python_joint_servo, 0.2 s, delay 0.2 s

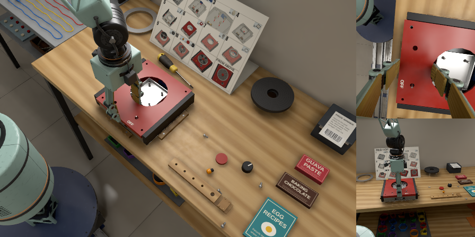R joints 82 21 137 0 22 57, 98 -483 75, 0 1 -100, 66 -75 -1, 82. Torso joints 75. Base. Camera -534 -585 947, 54 -6 -84, -12 -99 0
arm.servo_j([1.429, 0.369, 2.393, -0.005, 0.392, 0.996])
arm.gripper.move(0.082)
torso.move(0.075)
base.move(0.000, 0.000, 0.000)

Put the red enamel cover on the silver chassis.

arm.servo_j([1.432, 0.374, 2.401, 0.005, 0.372, 0.985])
arm.gripper.move(0.072)
